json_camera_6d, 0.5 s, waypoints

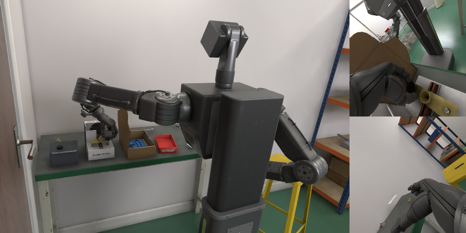R 288 135 1351, -64 -36 68, 77 -20 61, 81, tips 13 -10 103, 18 89 104, 3 90 105, -11 90 102, -24 88 86. L -330 100 1268, -8 94 34, -99 -11 8, 27, tips 12 -19 104, 20 -59 105, 5 -59 105, -8 -33 55, -18 -34 49. Base. Camera 653, 8 -94 -34
{"right": {"position": [0.288, 0.135, 1.351], "rotation": [0.083, -0.911, -0.403, 0.766, -0.201, 0.611], "gripper": 0.081, "thumb": [0.013, -0.010, 0.103], "index": [0.018, 0.089, 0.104], "middle": [0.003, 0.090, 0.105], "ring": [-0.011, 0.090, 0.102], "little": [-0.024, 0.088, 0.086]}, "left": {"position": [-0.330, 0.100, 1.268], "rotation": [-0.116, 0.332, -0.936, -0.990, -0.110, 0.084], "gripper": 0.027, "thumb": [0.012, -0.019, 0.104], "index": [0.020, -0.059, 0.105], "middle": [0.005, -0.059, 0.105], "ring": [-0.008, -0.033, 0.055], "little": [-0.018, -0.034, 0.049]}, "base": [0.000, 0.000, 0.000]}

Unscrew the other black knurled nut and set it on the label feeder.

{"right": {"position": [0.288, 0.135, 1.350], "rotation": [0.083, -0.910, -0.406, 0.766, -0.203, 0.610], "gripper": 0.081, "thumb": [0.013, -0.010, 0.103], "index": [0.018, 0.089, 0.104], "middle": [0.003, 0.090, 0.105], "ring": [-0.011, 0.090, 0.102], "little": [-0.024, 0.088, 0.086]}, "left": {"position": [-0.331, 0.102, 1.269], "rotation": [-0.134, 0.329, -0.935, -0.988, -0.120, 0.099], "gripper": 0.027, "thumb": [0.012, -0.020, 0.104], "index": [0.020, -0.059, 0.105], "middle": [0.005, -0.060, 0.105], "ring": [-0.008, -0.033, 0.055], "little": [-0.017, -0.033, 0.050]}, "base": [0.000, 0.000, 0.000]}
